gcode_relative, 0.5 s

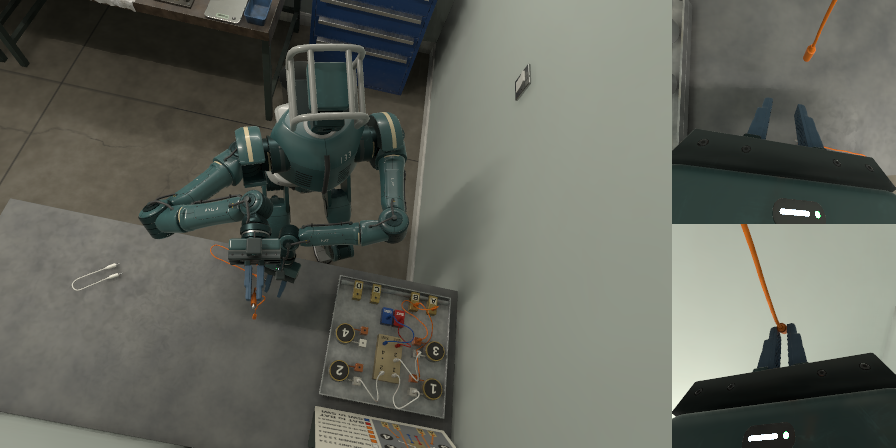R 523 -261 1330, 98 -18 -3, 18 98 0, 11. L 416 -207 928, 48 -31 -82, -55 -83 0, 32. Base. Camera 753 -244 2203, -37 20 -91, 22 97 12

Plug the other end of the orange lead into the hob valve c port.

T1 G91 G1 X0.0 Y0.0 Z0.0 A0.0 B0.0 C0.0 S0.0
